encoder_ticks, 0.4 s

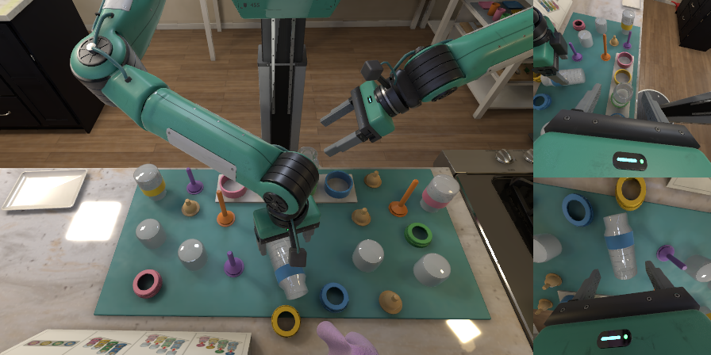R joints 71 12 -88 71 -108 82 41, 649 -6 104, 0 0 -100, 31 -95 0, 84. L joints 77 55 -96 121 -80 39 -36, 464 86 226, -1 -72 -69, -100 1 1, 76. Torso joints 857. Base. Camera 905 -28 668, -60 -3 -80, -2 100 -2
2850,2185,1050,2855,824,2981,2520,84,2922,2672,953,3430,1141,2487,1637,76,857,0,0,2048

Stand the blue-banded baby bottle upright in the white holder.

2851,2185,1051,2855,824,2981,2519,84,2770,2735,1086,3393,1433,2442,1301,76,856,0,0,2048
